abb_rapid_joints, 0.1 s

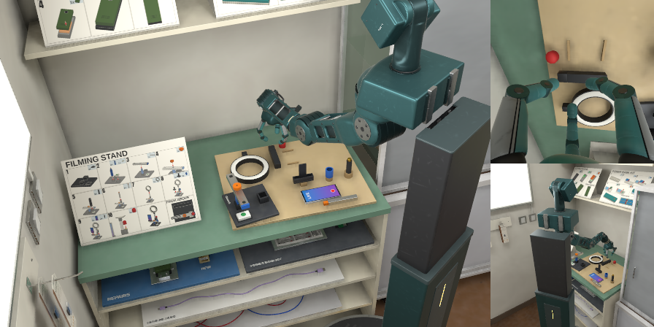R joints 15 51 39 -36 -60 -119, 659 -218 112, 9 -5 -99, -43 90 -9, 50, tips 0 -33 152, 29 17 153, -29 17 153. Torso joints 728. Base. Camera -513 991 1375, 58 -51 -64, -71 -70 -7
MoveAbsJ [15.0,50.5,39.1,-36.0,-60.1,-119.3], vmax, fine, tool0;
g_MoveTo 50.0;
Set_thumb [0.0,-33.1,152.4];
Set_index [29.1,16.8,152.9];
Set_middle [-28.7,16.6,152.8];
Set_torso [727.8];
Set_base [0.0,0.0,0.0];

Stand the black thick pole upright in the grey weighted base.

MoveAbsJ [15.0,50.0,40.3,-35.8,-60.7,-119.8], vmax, fine, tool0;
g_MoveTo 49.6;
Set_thumb [0.0,-33.5,152.7];
Set_index [29.2,17.0,152.9];
Set_middle [-28.7,16.2,152.7];
Set_torso [707.4];
